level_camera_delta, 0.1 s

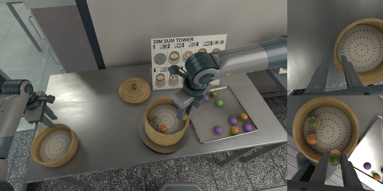R 152 573 307, 1 100 0, 81 0 58, 29. L -446 706 341, 0 100 0, 16 0 -99, 34. Base. Camera 802, -1 82 57, 100 1 0

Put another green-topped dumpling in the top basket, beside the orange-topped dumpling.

R475509481499495501499 L500500500 B500500500
